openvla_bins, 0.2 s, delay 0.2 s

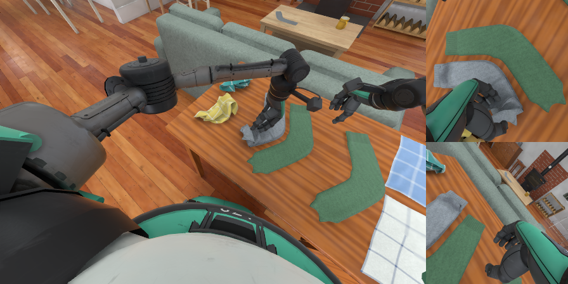R 413 -97 480, 4 47 88, 27 -86 44, 44, tips 15 17 125, 21 76 125, 4 76 126, -13 77 121, -28 79 109. L 164 -51 517, -56 60 57, -72 -1 -70, 43, tips 15 -19 124, 21 -74 125, 4 -80 126, -13 -75 122, -27 -77 109. Base. Head 15 55. Camera 1277, -3 -47 -88

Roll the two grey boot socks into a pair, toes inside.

128 128 128 128 128 128 117 128 128 128 128 128 128 128 128 128 128 128 128 128 128 128 124 127 122 138 147 118 108 128 128 128 128 128 128 128 128 128 128 128 128 128 128 128 128 128 128 128 128
